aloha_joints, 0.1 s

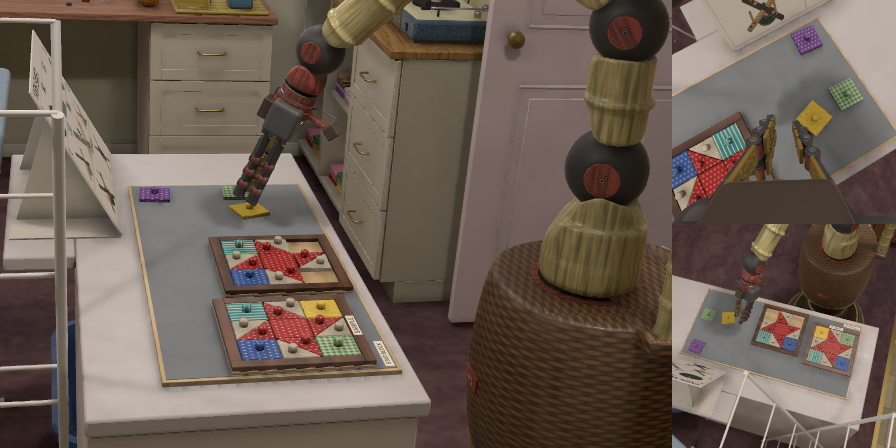R joints 27 1 34 101 6 22 -11, 562 -255 85, 35 -13 -93, -37 -93 0, 26. Torso joints 181. Camera 698 1558 795, -15 -91 -39, -99 12 8
[0.469, 0.023, 0.588, 1.770, 0.112, 0.377, -0.190, 0.20, 0.181]

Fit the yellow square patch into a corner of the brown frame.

[0.514, 0.069, 0.572, 1.729, 0.000, 0.386, 0.004, 0.20, 0.181]
